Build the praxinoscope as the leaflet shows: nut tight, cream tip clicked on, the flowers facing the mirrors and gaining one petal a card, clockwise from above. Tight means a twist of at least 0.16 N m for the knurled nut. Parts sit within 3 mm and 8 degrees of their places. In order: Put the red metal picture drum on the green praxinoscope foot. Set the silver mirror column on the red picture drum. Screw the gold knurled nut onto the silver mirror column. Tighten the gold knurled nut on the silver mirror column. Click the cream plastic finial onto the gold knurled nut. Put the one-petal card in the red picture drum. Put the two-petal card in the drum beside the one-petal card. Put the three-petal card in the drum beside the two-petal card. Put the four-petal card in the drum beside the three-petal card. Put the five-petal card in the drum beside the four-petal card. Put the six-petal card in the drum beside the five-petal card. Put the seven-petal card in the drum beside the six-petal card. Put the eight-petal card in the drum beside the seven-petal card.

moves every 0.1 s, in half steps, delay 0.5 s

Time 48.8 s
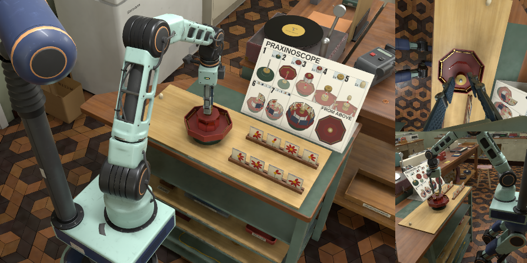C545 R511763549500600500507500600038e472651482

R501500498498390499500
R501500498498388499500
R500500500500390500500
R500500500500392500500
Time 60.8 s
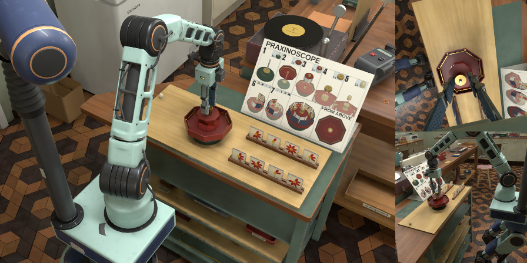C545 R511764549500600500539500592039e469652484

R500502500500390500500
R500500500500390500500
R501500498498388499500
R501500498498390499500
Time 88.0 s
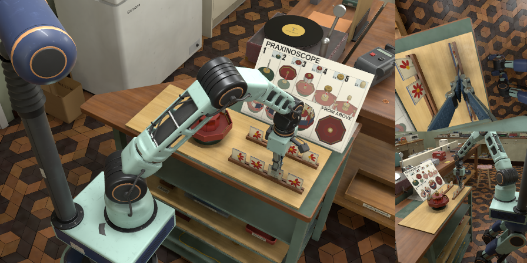C545 R567786494500600500447500415001e516660449

R458432568500524500500
R451450576500528500500
R447464583499532502500
R445476586501534503500
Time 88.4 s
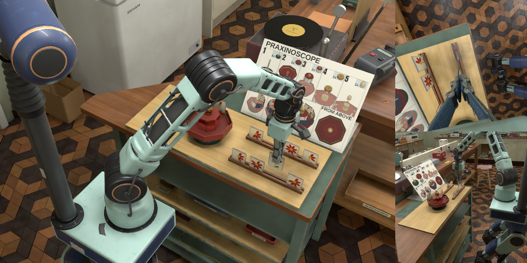C545 R566773495501600500445501416001e508654447

R444488588502534501500
R443496590500532500500
R445504591500532500500
R445510591502534501500
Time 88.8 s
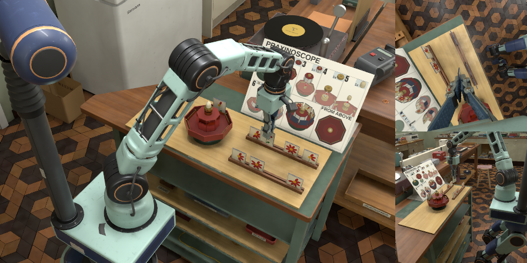C545 R557755509501600500431501427001e500649452

R444518588502534501500
R447526583503532499500
R460538565503524499500
R474548540502514501500
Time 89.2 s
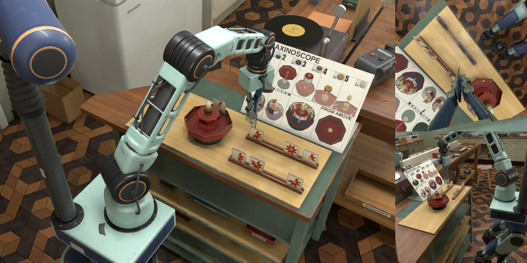C545 R546751526501600499417500444001e497650462

R489552519502508501500
R496546507
R500528500
R501512498
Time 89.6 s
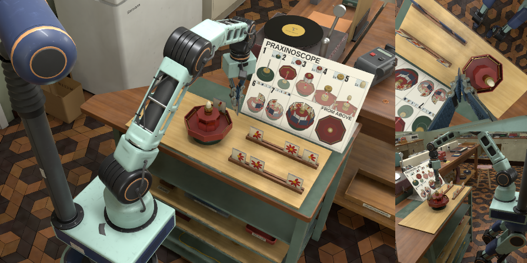C545 R533755547500600499405500470001e496655474

R501504498
hold
hold
R500508500
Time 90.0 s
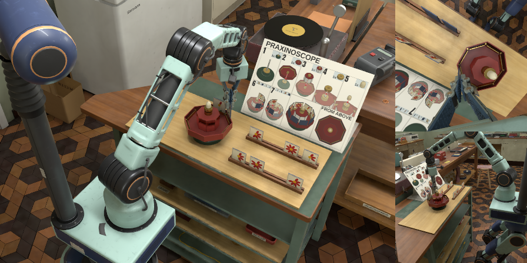C545 R529765553500600500403500477001e497659479

R502516501
R502518501
R503514502
R502512501
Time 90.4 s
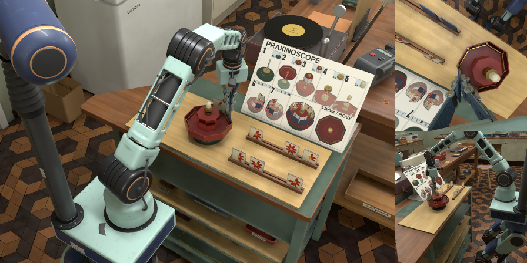C545 R529767553500600500403500477001e497660480

R502514501
R500514500
R500512500
R498506499
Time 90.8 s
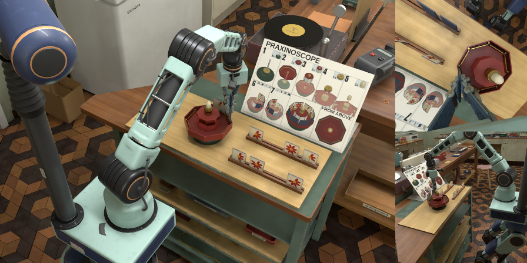C545 R530770553500600500403500476001e498661480

R498504499
hold
hold
R502500501497500501510
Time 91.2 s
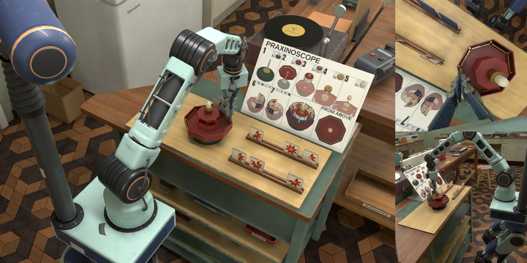C545 R530773553500600500403500476001e499662481

hold
R499500502500500500500
hold
hold
hold
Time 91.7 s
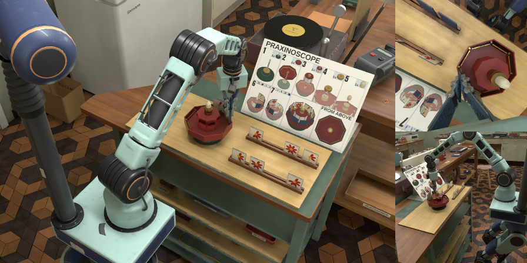C545 R530774553500600500403500476001e499662482

R501472498500500500506
R507446495500498500500
R536444477500488500500
R571464458500476500500
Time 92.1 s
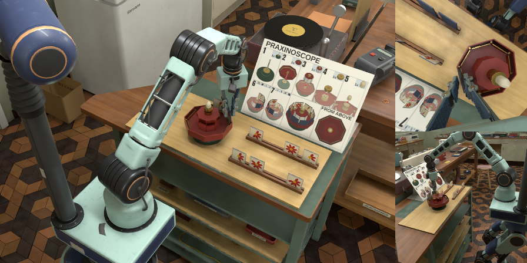C545 R530774553500600499403500476016e499663482

R595484444500470500500e544506461
R597500441500470500500
R597512441500470500500
R596516443500468500500
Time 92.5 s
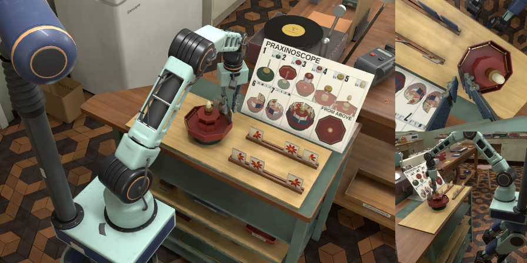C545 R530768553500600500403500476022e498660480

R596518443500468500500
R596522443500470500500
R596524443500470500500
R595526444499470497500
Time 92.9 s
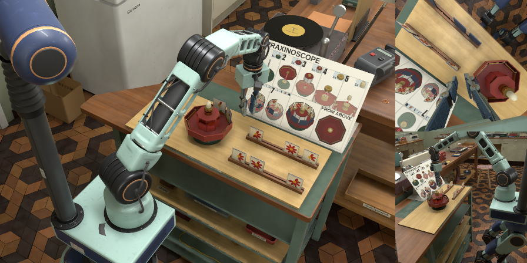C545 R548763542500600500410500457022e505661473

R592530445499470497500
R591534444501470498500
R585540450501472498500
R572546456499476497500
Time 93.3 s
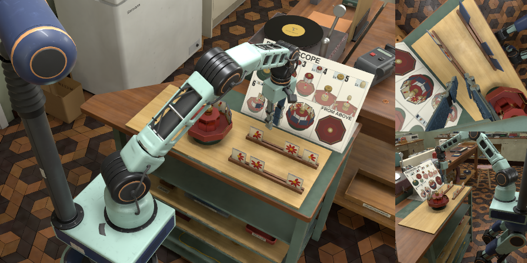C545 R566766531500600500420500439022e516667467

R541552478
R514550492
R500532500
R499512502
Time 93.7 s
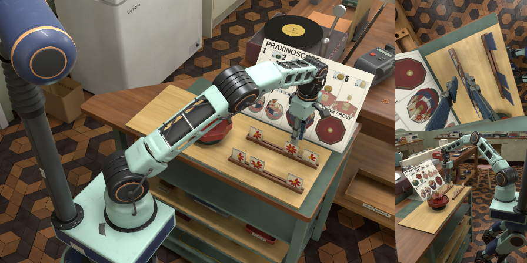C545 R589774518500600500438500421022e526677462

R499502502500500500500
hold
hold
hold
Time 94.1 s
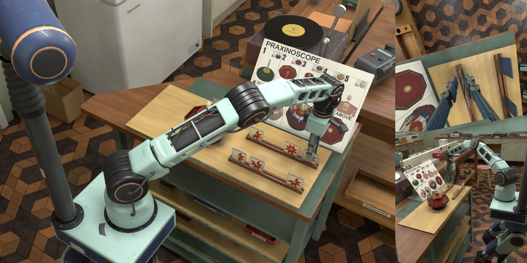C545 R599784512500600500447500415022e533687461

R500500500500500500478
hold
hold
hold
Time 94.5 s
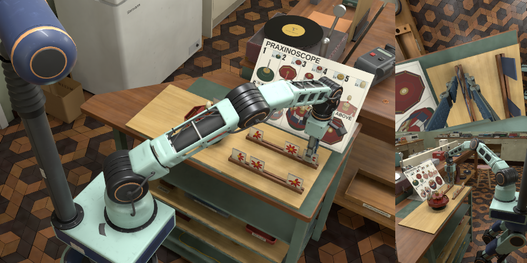C545 R599786512500600500447500415022e533688461

hold
hold
hold
hold
R500474500
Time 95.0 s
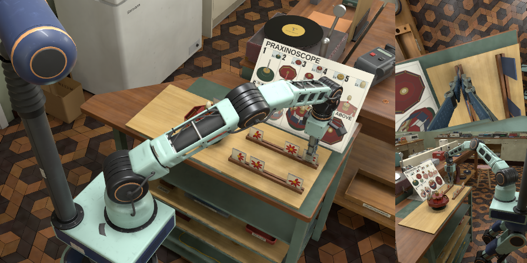C545 R599786512500600500447500415005e533688461

R497444501
R489418503500506500500
R480408507500512500500
R464408514500520500500
R449416519499530502500
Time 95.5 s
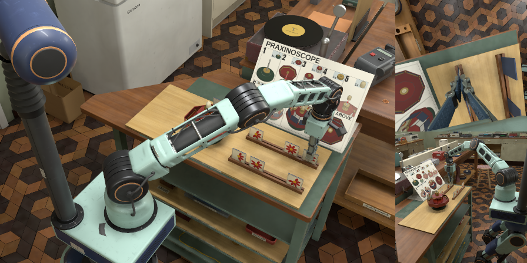C545 R599786512500600500447500415001e533688461

R435428524499540502500
R425442530499548502500
R414456533499554502500
R408468534499558502500
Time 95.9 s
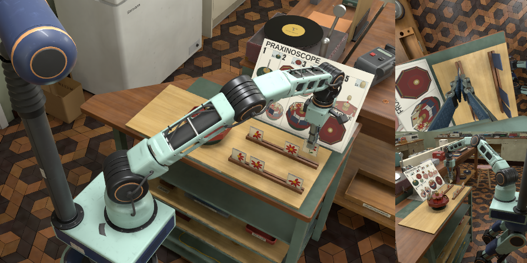C545 R597770513501600500443500418001e529680460

R404480537500558500500
R403490539500560500500
R404498537501560503500
R404506537501560503500e456474509
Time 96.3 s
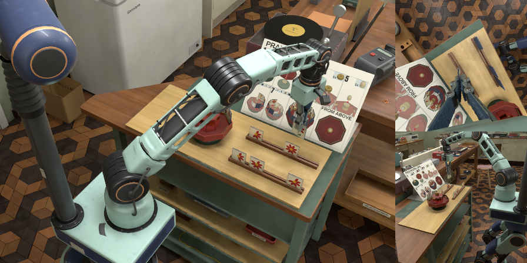C545 R586756517501600500426500433001e518667461

R404512537499560502500
R404516537500560500500
R405522535500560500500
R412528532500556500500
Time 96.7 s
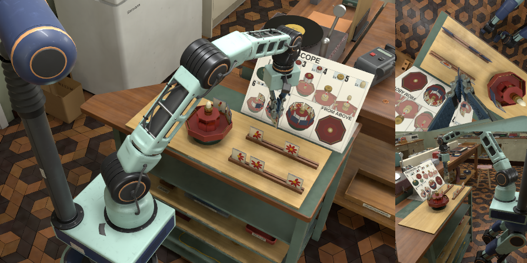C545 R563749525501600499403501476001e505656463

R434540526501542503500
R460550516501526503500
R483552506502512501500
R494546503500504500500
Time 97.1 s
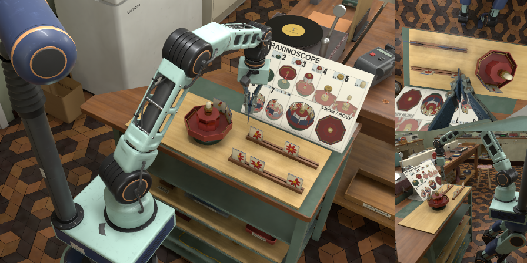C545 R542752533501600499402501520001e495651466

R500528500
R502512501
hold
hold
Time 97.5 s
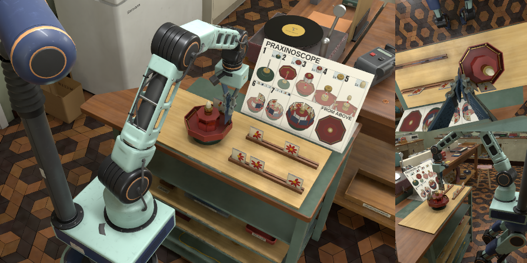C545 R528760539500600499414500550001e489651471

R500500500
hold
hold
R501508498
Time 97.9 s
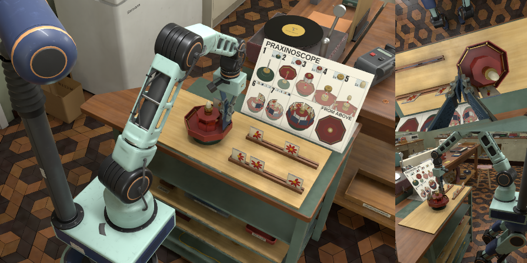C545 R527767539500600499415500552001e491652473

R502518497
R504518498502500501500
R504514498
R503512499
R501514498
R500514500
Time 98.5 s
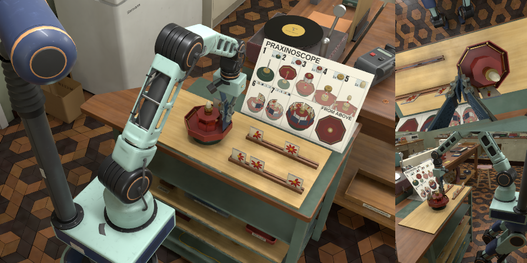C545 R527768539500600499414500552001e491652473

R500512500
R500508500
R500504500
hold
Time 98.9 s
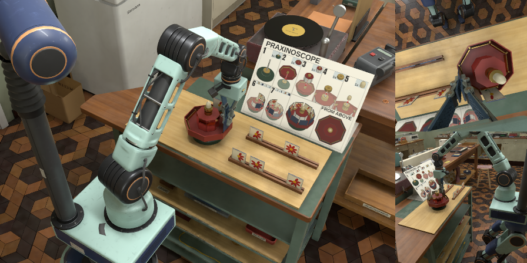C545 R528771538499600500414500552001e492653474

hold
R500500500500500500510
hold
hold
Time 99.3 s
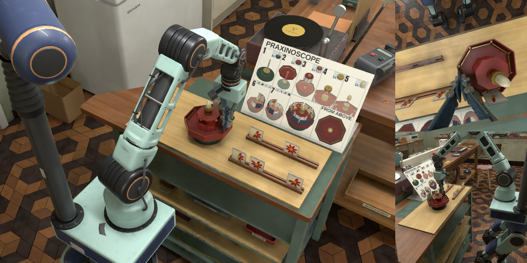C545 R528774538499600500414500552001e493654475

hold
hold
hold
R500474500500500500506
R501450498500496500500
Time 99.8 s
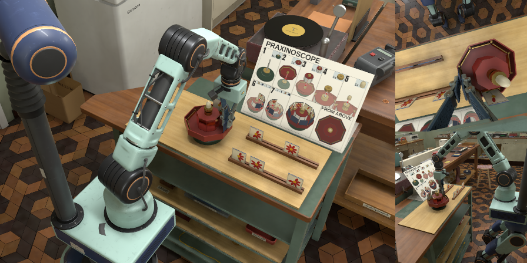C545 R528774538499600500414500552011e493654475

R506448482500470500500
R513462466500442500500
R516478456500428500500
R517490455500424500500
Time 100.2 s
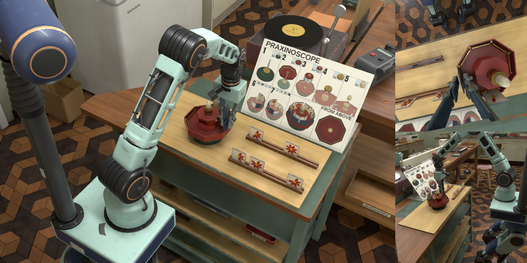C545 R528774538499600500414500552016e493654475

R517502454498422499500
R516508456498424499500
R516514456499424502500
R516518456499424502500
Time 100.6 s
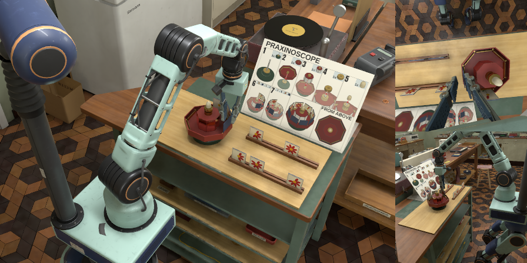C545 R529764535500600500405500532022e491650468

R516530456500424500500e524504470
R515542458500428500500
R514562464500440500500
R510576476500456500500
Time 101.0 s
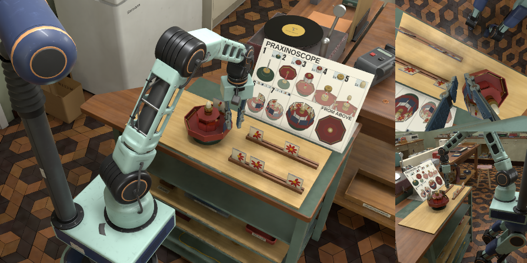C545 R533764525500600500403500476022e493648461

R505572487500476500500
R501556494
R500530500
R500510500
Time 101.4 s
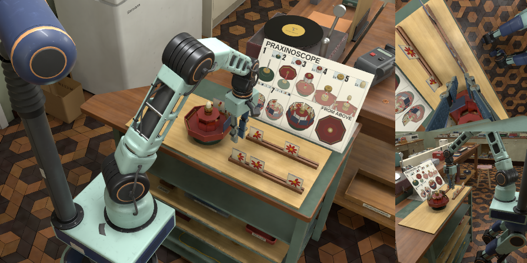C545 R535768517500600500426500432022e498649455

hold
hold
hold
R500500500500500500478
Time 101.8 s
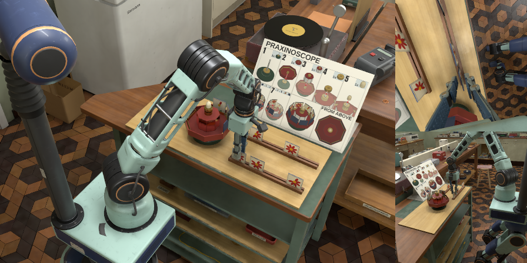C545 R537784512499600500448499415022e506654457

hold
hold
hold
hold
hold
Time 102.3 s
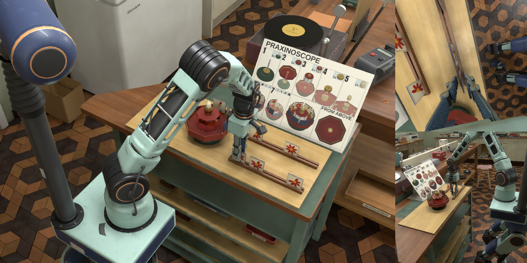C545 R537786512500600500447500415022e506655457

hold
hold
R499472502
R497442501500506500500
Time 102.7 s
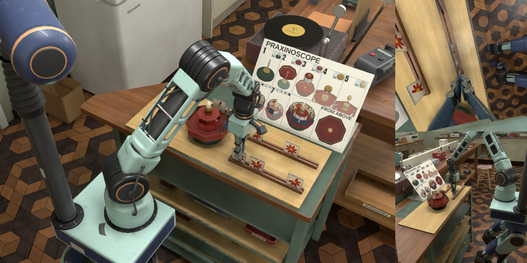C545 R537786512500600500447500415002e506655457

R492418507500522500500
R486410513500542500500
R480420518500560500500
R476438518500572500500
R475456520499574502500
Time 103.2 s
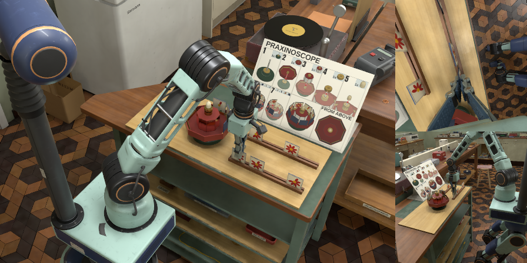C545 R537785512500600500447500415001e505654457

R475466523499576502500
R475476523500576500500
R474480522500576500500
R475484520500574500500
